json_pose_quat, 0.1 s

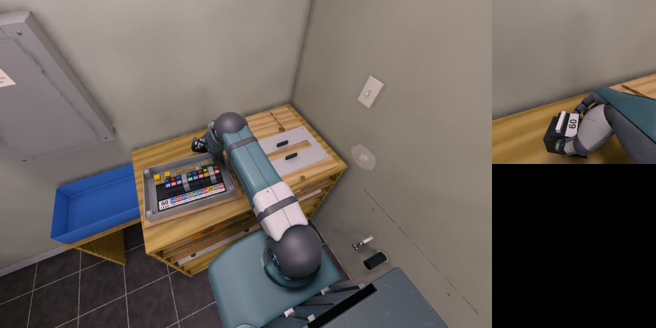R 788 68 51, 45 53 -71, 76 -65 0, 32, tips 16 13 125, 15 76 126, 6 45 63. Base. Head -24 54. Camera 6 143 870, 54 -24 -81, -41 -91 0
{"arm": {"position": [0.788, 0.068, 0.051], "rotation": [0.158, -0.840, -0.388, -0.344], "gripper": 0.032, "thumb": [0.016, 0.013, 0.125], "index": [0.015, 0.076, 0.126], "middle": [0.006, 0.045, 0.063]}, "base": [0.000, 0.000, 0.000], "head": [-0.426, 0.941]}

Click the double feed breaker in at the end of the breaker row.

{"arm": {"position": [0.788, 0.069, 0.051], "rotation": [0.158, -0.841, -0.388, -0.343], "gripper": 0.039, "thumb": [0.016, 0.008, 0.125], "index": [0.015, 0.082, 0.126], "middle": [0.006, 0.044, 0.063]}, "base": [0.000, 0.000, -0.001], "head": [-0.425, 0.940]}
